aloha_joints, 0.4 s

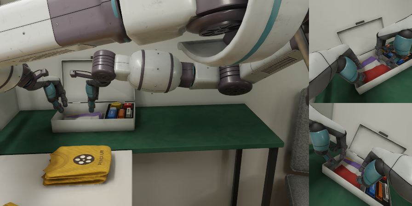R joints 71 1 -72 82 4 -85 86, 763 239 103, 22 10 -97, 95 -24 19, 8, tips 21 38 153, 23 78 155, 9 55 92. L joints 85 57 -86 75 126 -34 -36, 810 344 103, 1 -36 -93, -85 49 -19, 7, tips 22 -38 154, 24 -77 155, 9 -54 93. Torso joints 516. Base. Camera -345 500 519, 84 -41 -35, -44 -90 -1
[1.489, 1.000, -1.500, 1.306, 2.200, -0.590, -0.630, 0.06, 0.022, -0.038, 0.154, 0.024, -0.077, 0.155, 0.009, -0.054, 0.093, 1.238, 0.016, -1.252, 1.424, 0.065, -1.491, 1.498, 0.06, 0.021, 0.038, 0.153, 0.023, 0.078, 0.155, 0.009, 0.055, 0.092, 0.516, 0.000, 0.000, 0.000]

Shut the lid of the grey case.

[1.522, 1.015, -1.488, 1.320, 2.170, -0.611, -0.601, 0.06, 0.022, -0.039, 0.154, 0.024, -0.078, 0.155, 0.009, -0.054, 0.092, 1.225, 0.080, -1.212, 1.537, 0.064, -1.476, 1.508, 0.06, 0.021, 0.037, 0.153, 0.023, 0.077, 0.155, 0.009, 0.054, 0.092, 0.516, 0.000, 0.000, 0.000]
